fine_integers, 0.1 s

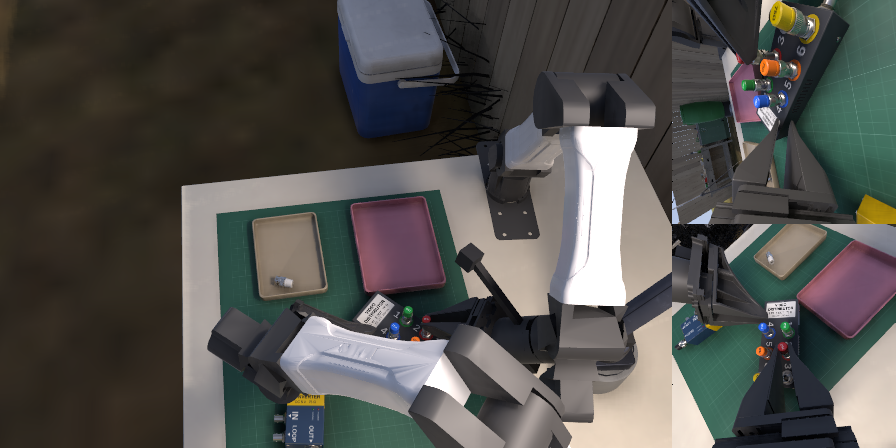R 223 -33 891, 63 -32 -71, -50 -86 -6, 12. L 305 -34 854, -39 -67 -63, 32 55 -77, 15. Camera 364 369 1719, -2 -56 -83, -100 4 0
22274,-3281,89056,26723,-7502,11273,1238,30526,-3435,85367,-6853,-25629,12145,1484

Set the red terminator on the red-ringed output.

22097,-3155,88841,26183,-7331,12141,232,30526,-3423,85370,-6867,-25645,12138,1462
